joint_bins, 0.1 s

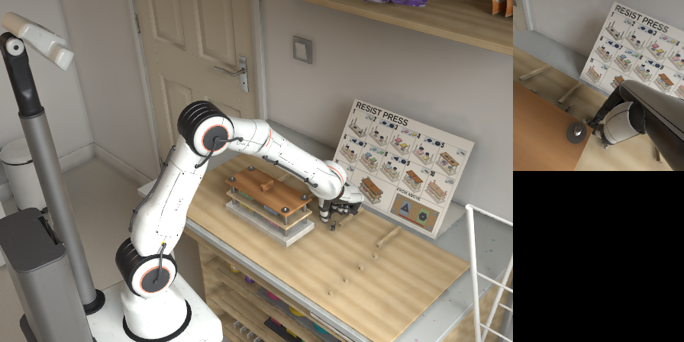R joints 6 25 109 55 31 -76, 673 64 32, -6 25 -97, 97 25 0, 0, tips 21 55 176, 23 74 178, 9 61 100, -14 57 89, -30 56 80. Torso joints 495. Base. Camera -289 -1033 1185, 45 69 -56, 82 -58 -5

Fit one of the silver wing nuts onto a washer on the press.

128 125 127 122 130 134 0 129 127 128 128 128 128 128 128 128 128 129 127 128 128 128 128 128 128 128
